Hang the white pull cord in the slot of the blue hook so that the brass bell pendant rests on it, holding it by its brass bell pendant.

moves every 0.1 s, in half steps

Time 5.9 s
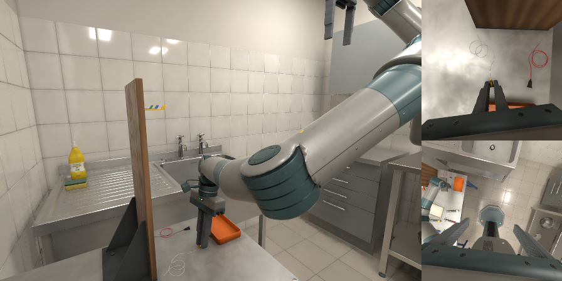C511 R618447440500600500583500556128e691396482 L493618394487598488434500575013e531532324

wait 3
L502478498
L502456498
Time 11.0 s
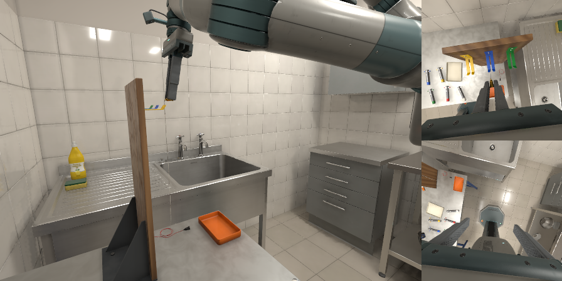C511 R618447440500600500583500556128e691396481 L472497395485598492450500587013e517465331

hold
hold
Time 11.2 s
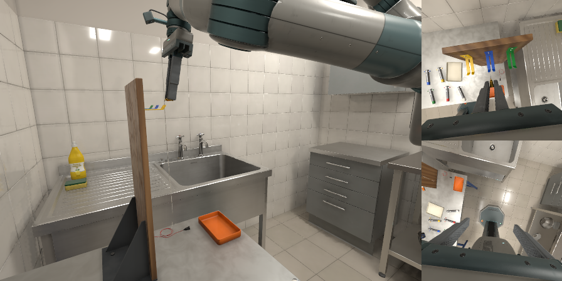C511 R618447440500600500583500556128e691396481 L472497395485598492450500587013e517465331

hold
hold
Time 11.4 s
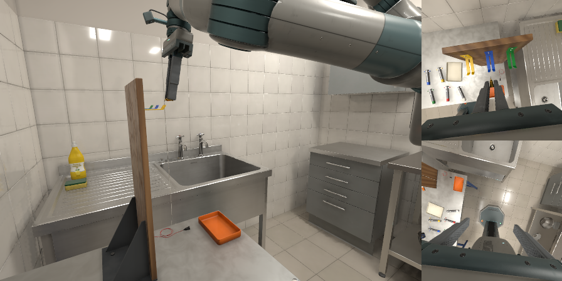C511 R618447440500600500583500556128e691396481 L472497395485598492450500587013e517465331

hold
hold
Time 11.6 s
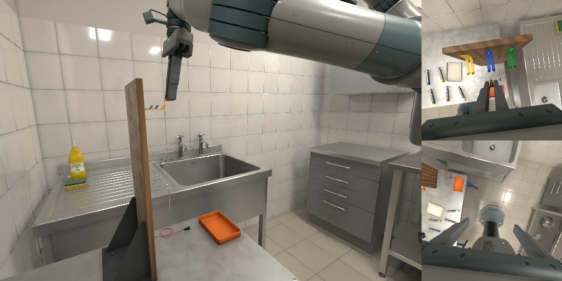C511 R618447440500600500583500556128e691396481 L472497395485598492450500587013e517465331

hold
hold
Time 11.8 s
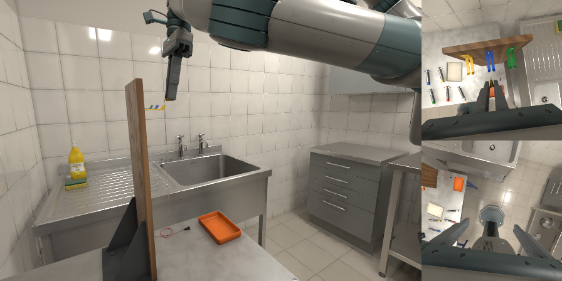C511 R618447440500600500583500556128e691396481 L472497395485598492450500587013e517465331

hold
hold
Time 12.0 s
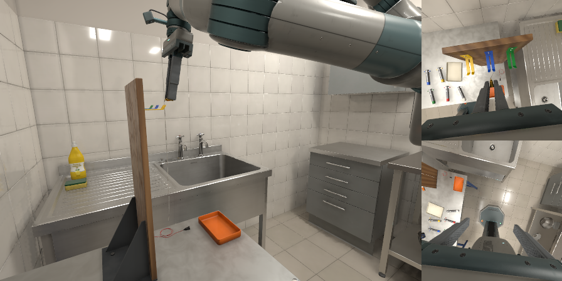C511 R618447440500600500583500556128e691396481 L472497395485598492450500587013e517465331

hold
hold
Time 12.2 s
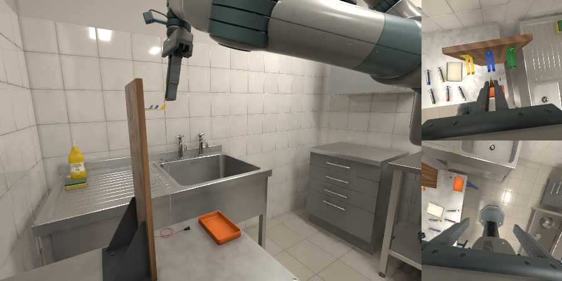C511 R618447440500600500583500556128e691396481 L472497395485598492450500587013e517465331

hold
hold
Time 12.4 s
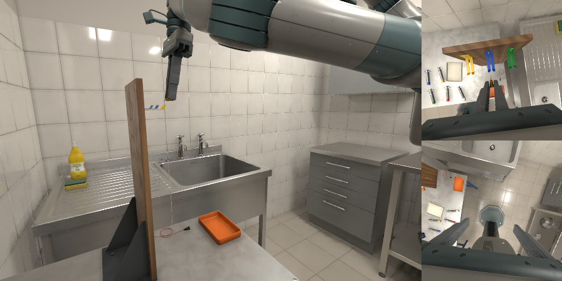C511 R618447440500600500583500556128e691396481 L472497395485598492450500587013e517465331

hold
hold
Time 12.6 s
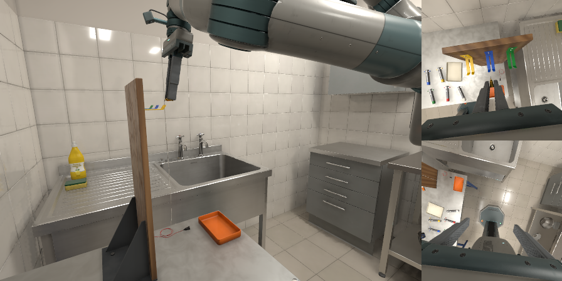C511 R618447440500600500583500556128e691396481 L472497395485598492450500587013e517465331

hold
hold
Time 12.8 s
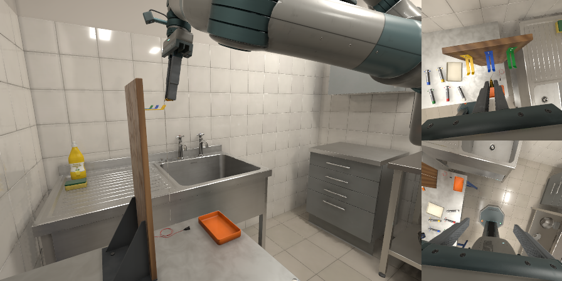C511 R618447440500600500583500556128e691396481 L472497395485598492450500587013e517465331

hold
hold
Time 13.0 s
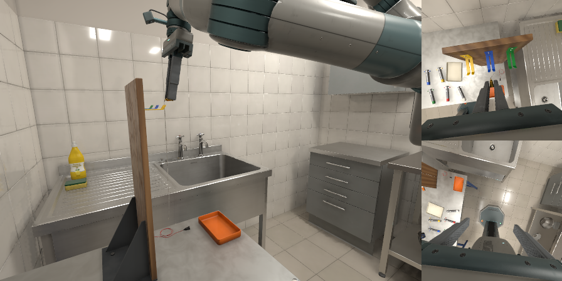C511 R618447440500600500583500556128e691396481 L472497395485598492450500587013e517465331

hold
hold
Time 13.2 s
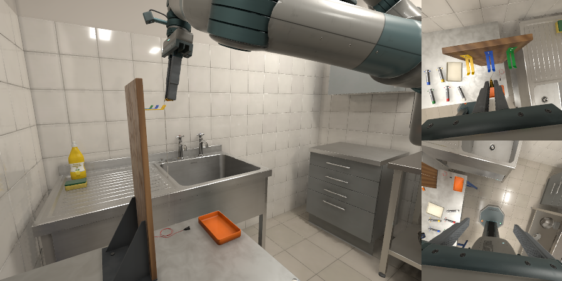C511 R618447440500600500583500556128e691396481 L472497395485598492450500587013e517465331

hold
hold
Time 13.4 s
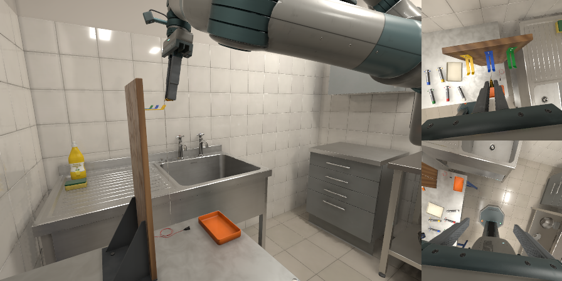C511 R618447440500600500583500556128e691396481 L472497395485598492450500587013e517465331

hold
hold
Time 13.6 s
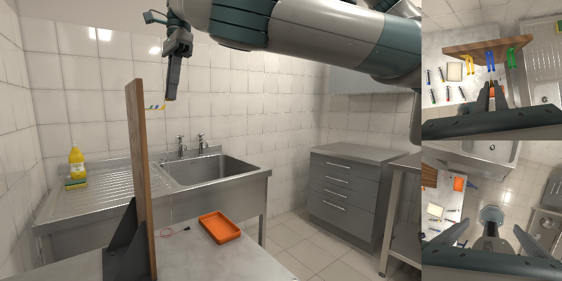C511 R618447440500600500583500556128e691396481 L472497395485598492450500587013e517465331

hold
hold
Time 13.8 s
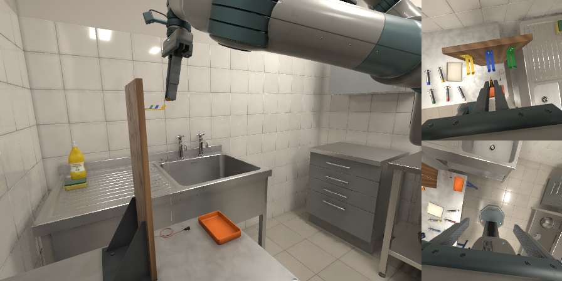C511 R618447440500600500583500556128e691396481 L472497395485598492450500587013e517465331

hold
hold
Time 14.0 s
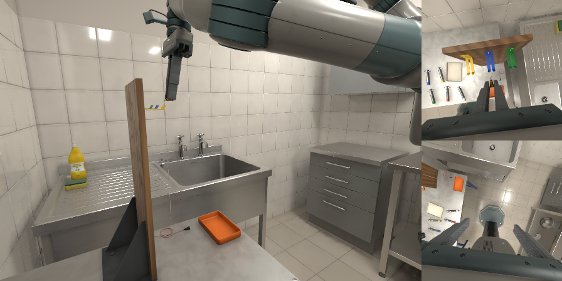C511 R618447440500600500583500556128e691396481 L472497395485598492450500587013e517465331

hold
hold
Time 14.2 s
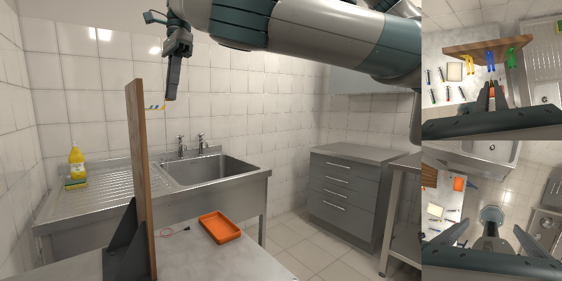C511 R618447440500600500583500556128e691396481 L472497395485598492450500587013e517465331

hold
L492498498
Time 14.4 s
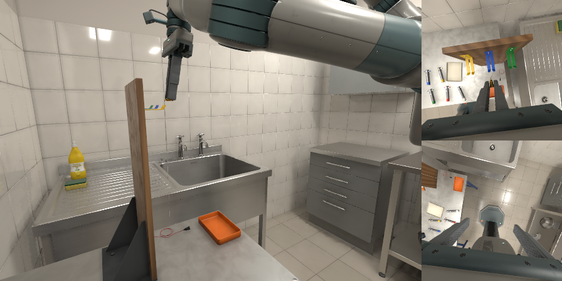C511 R618447440500600500583500556128e691396481 L472497395485598492450500587013e517465331

L480500496500500498500
L472500492
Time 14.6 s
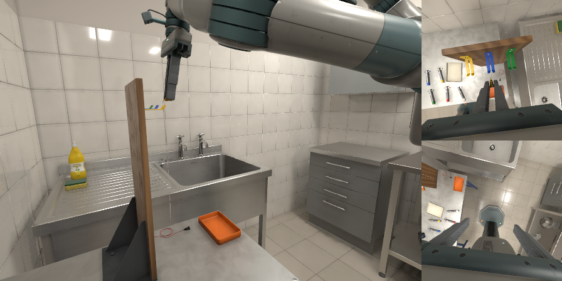C511 R618447440500600500583500556128e691396481 L471497395485599492450500587013e517465332

L474500488500500500500
L476500486
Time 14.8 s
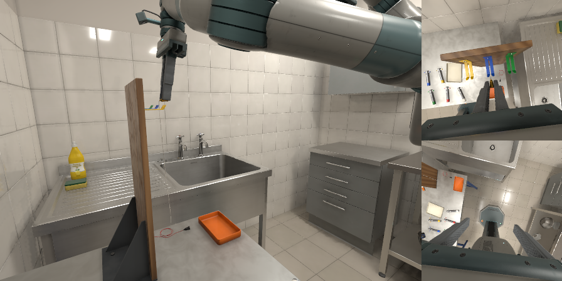C511 R618447440500600500583500556128e691396481 L468498394486599492450500587013e517465332

L478498484
L476498482
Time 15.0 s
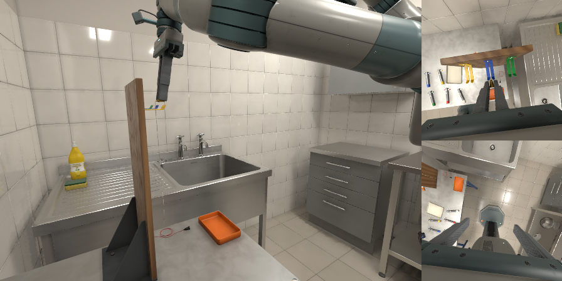C511 R618447440500600500583500556128e691396481 L466498393486599492450500587013e517465332

L474496482
L472498482
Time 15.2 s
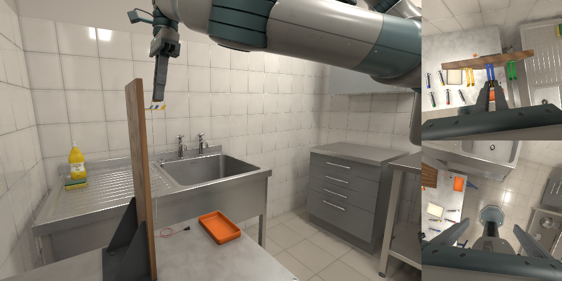C511 R618447440500600500583500556128e691396481 L463498391485599492450500587013e517465332

L472500482
L480506486
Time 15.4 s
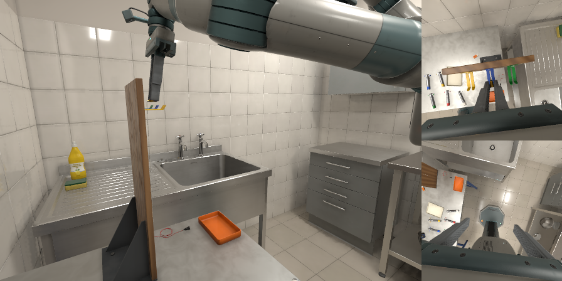C511 R618447440500600500583500556128e691396481 L460498390485599492451500587013e517465333

L488512490
L498516494
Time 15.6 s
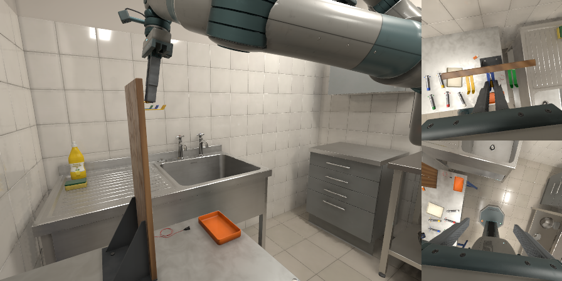C511 R618447440500600500583500556128e691396482 L459499389485599492450500587013e517466332

L502518496
L504514498
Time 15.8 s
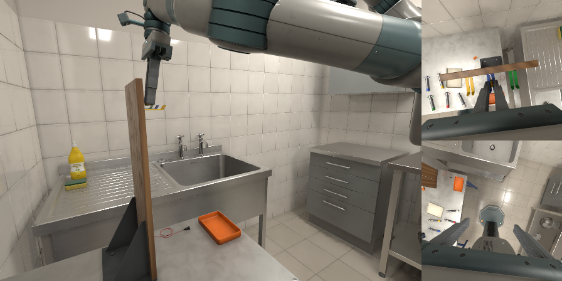C511 R618447440500600500583500556128e691396482 L458501389485599491450500587013e517466332

L504510500
L504504500
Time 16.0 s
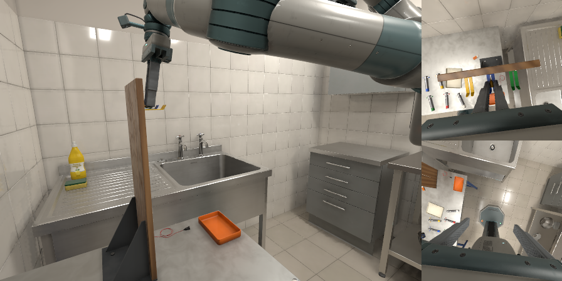C511 R618447440500600500583500556128e691396482 L458502389485599492450500587013e517467331

hold
hold
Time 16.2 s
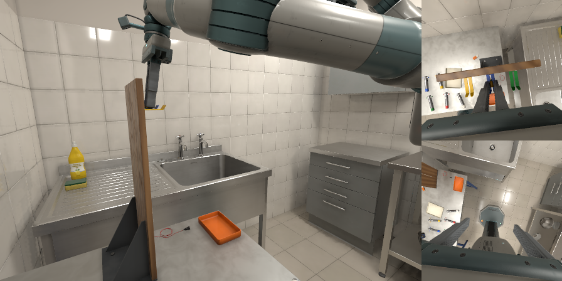C511 R618447440500600500583500556128e691396482 L458503389485599492450500587013e517467331

hold
hold
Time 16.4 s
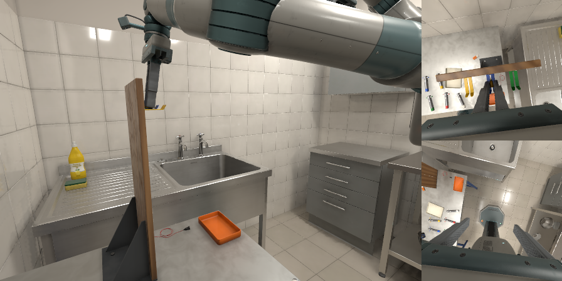C511 R618447440500600500583500556128e691396482 L458503389485599492450500587013e517467331

hold
hold
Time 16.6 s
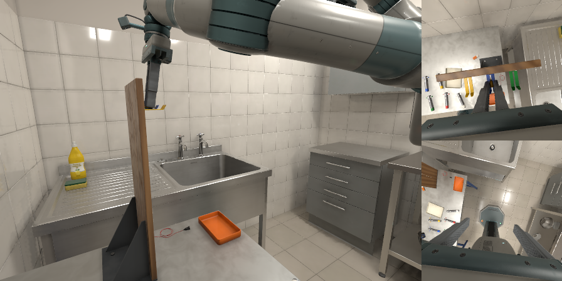C511 R618447440500600500583500556128e691396482 L458503389485599492450500587013e517467331

hold
hold
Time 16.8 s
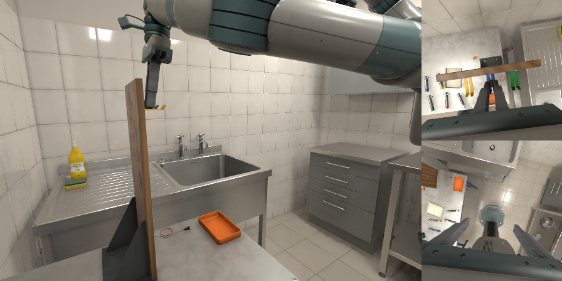C511 R618447440500600500583500556128e691396482 L458503389485599492450500587013e517467331

hold
hold
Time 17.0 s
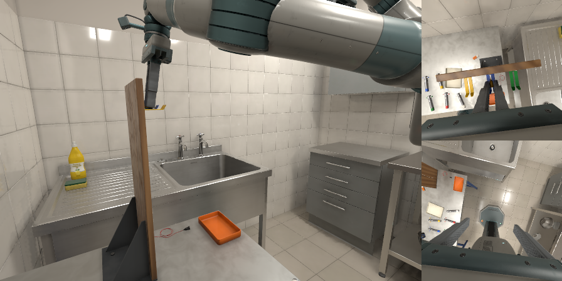C511 R618447440500600500583500556128e691396482 L458503389485599492450500587013e517467331

hold
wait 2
L504498500500500500519
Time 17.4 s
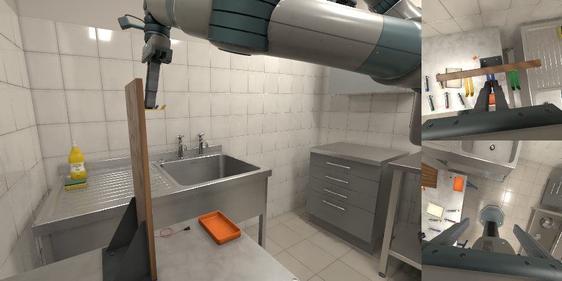C511 R618447440500600500583500556128e691396482 L458503389485599492450500587013e517467331

hold
hold
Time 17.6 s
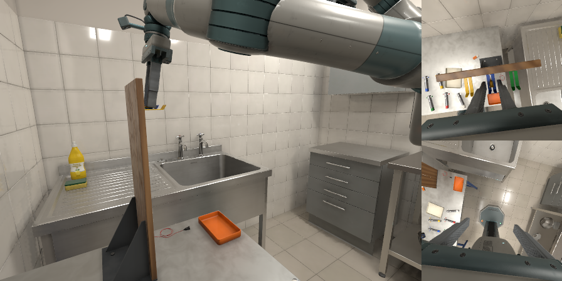C511 R618447440500600500583500556128e691396482 L458503389485599492450500587032e517467331

hold
L504486498
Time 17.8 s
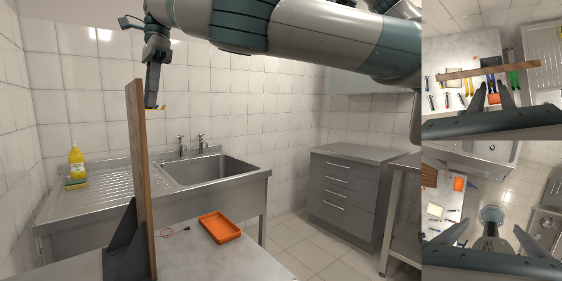C511 R618447440500600500583500556128e691396482 L458503389485599492450500587032e517467331

L504466498
L508444502500500500506
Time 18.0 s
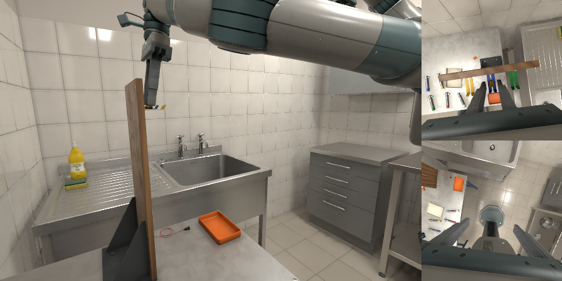C511 R618447440500600500583500556128e691396482 L458500389485599492450500587032e517466332

L516430508e502460522
L534428518500500500520e504452520
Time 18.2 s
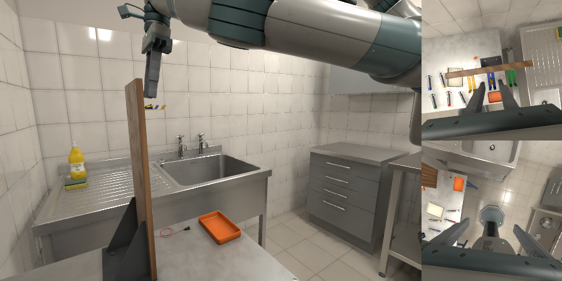C511 R618447440500600500583500556128e691396482 L459496389486599492450500587038e517464333

L558432530e508444512
L574444538500500502512e510452504
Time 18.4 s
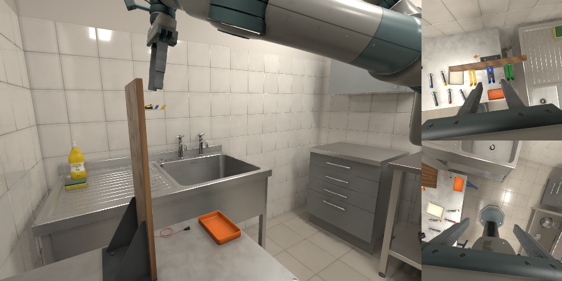C511 R618447440500600500583500556128e691396482 L464489392485599492450500587064e518459334

L578452540e510452506
L568464534500500500505e508460508
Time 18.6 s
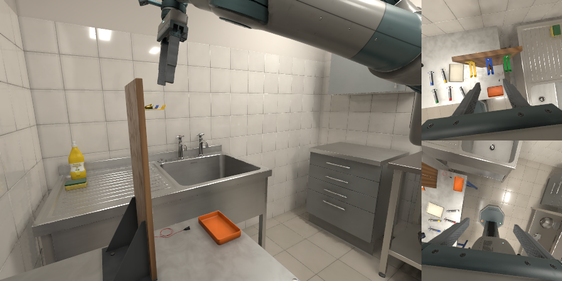C511 R618447440500600500583500556128e691396482 L470485396484598492451500587070e519455334

L552474526e506470510
L534484516e504478508
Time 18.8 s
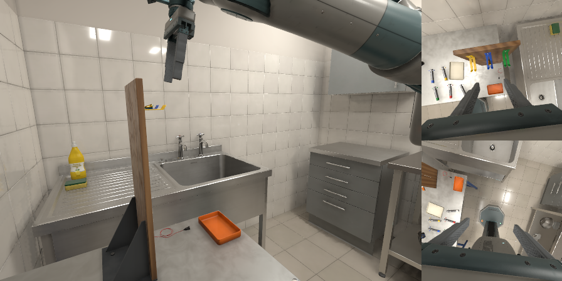C511 R618447440500600500583500556128e691396481 L474483398485598491451500587070e519453334

L520490508e502488506
L510494502e500494506
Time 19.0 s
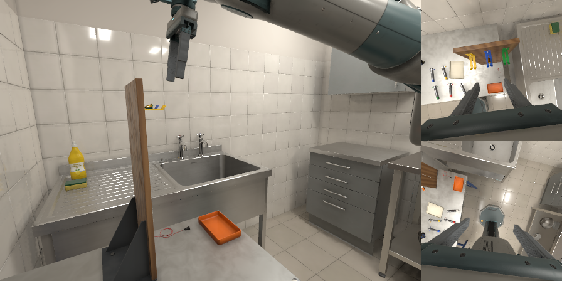C511 R618447440500600500583500556128e691396481 L476483399485598491451500587070e520451334

Le498500508
hold
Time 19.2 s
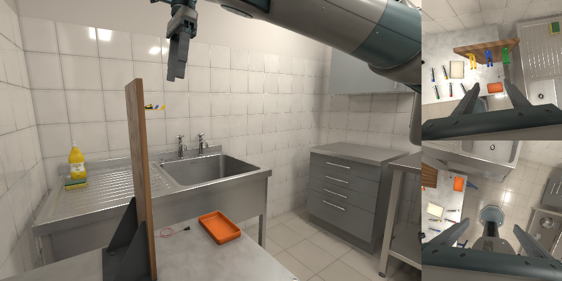C511 R618447440500600500583500556128e691396481 L476483399485599492451500587070e520451334

hold
hold
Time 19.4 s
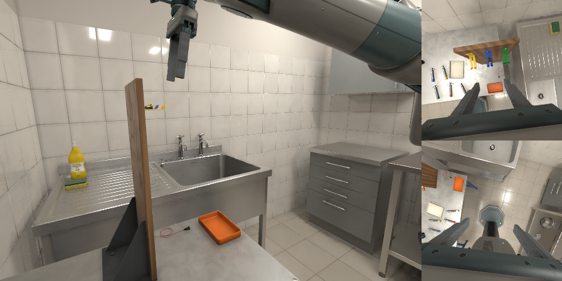C511 R618447440500600500583500556128e691396481 L476483399485599492451500587070e520451334

hold
hold
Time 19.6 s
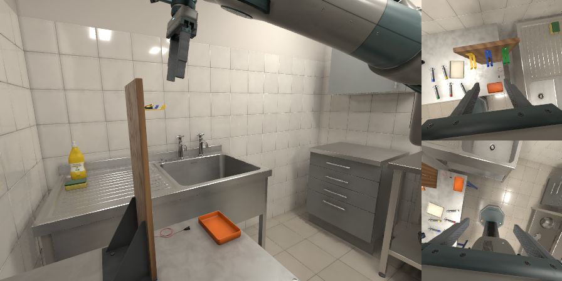C511 R618447440500600500583500556128e691396481 L476483399485599492451500587070e520451334

hold
hold
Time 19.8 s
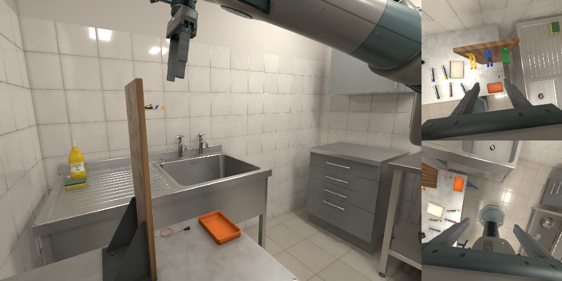C511 R618447440500600500583500556128e691396481 L476483399485599492451500587070e520451334

hold
hold
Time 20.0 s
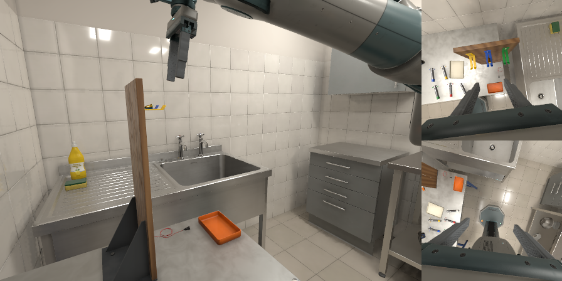C511 R618447440500600500583500556128e691396481 L476483399485599492451500587070e520451334

done
